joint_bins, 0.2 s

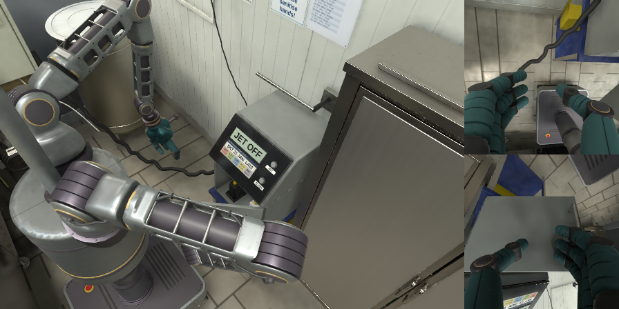R joints 56 65 2 137 -49 -41 -153, 394 -187 838, 49 48 -72, -70 71 0, 66, tips 0 -49 232, 37 45 235, 0 46 235, -37 45 235. L joints 6 62 -24 125 -29 -23 104, 497 292 804, 20 -10 -97, 2 -99 11, 71, tips 0 51 232, 37 -48 235, 0 -48 235, -37 -48 235. Torso joints 288. Camera 29 -739 2083, 43 48 -77, 77 -64 3

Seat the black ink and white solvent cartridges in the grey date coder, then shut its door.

126 146 137 124 143 108 123 84 128 128 128 128 128 128 128 128 128 128 128 128 128 130 128 127 128 127 128 90 128 128 128 128 128 128 128 128 128 128 128 128 131
